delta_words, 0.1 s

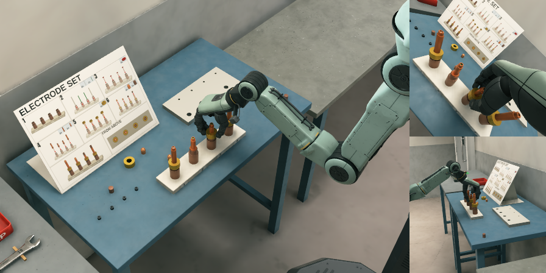R 24 1308 1223, 0 100 -1, -89 1 46, 27, tips 20 31 148, 31 78 150, 8 77 150, -14 51 68. Base. Camera 1402, 0 74 68, 100 0 0

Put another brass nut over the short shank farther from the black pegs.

R left 1 down 2 tipaway 1 cw 16 close 15t501512498i499493498m500495499r500499500 B500500500
